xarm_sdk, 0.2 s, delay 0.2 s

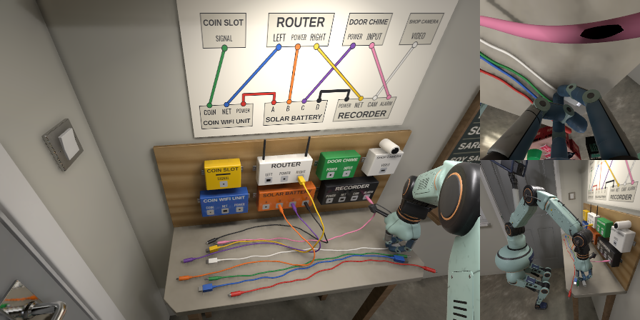R 443 -363 775, 1 -4 -100, 5 -100 4, 11, tips 0 28 100, 6 0 144, -6 0 144. Base. Head -8 34. Camera 69 198 1428, 82 -11 -56, -13 -99 0
arm.set_servo_cartesian([443.0, -363.4, 775.1, 177.5, -0.2, 3.1])
arm.set_gripper_position(67)
arm.move_thumb(0.0, 28.2, 100.3)
arm.move_index(6.2, 0.3, 144.0)
arm.move_middle(-6.4, 0.4, 144.0)
base.move(0.0, 0.0, 0.0)
head.move(-7.5, 34.1)

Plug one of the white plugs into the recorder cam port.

arm.set_gripper_position(126)
arm.move_thumb(0.0, 28.1, 100.3)
arm.move_index(-13.2, 1.4, 133.0)
arm.move_middle(13.0, 2.0, 132.9)
base.move(-0.1, 0.0, 0.0)
head.move(-7.5, 34.2)
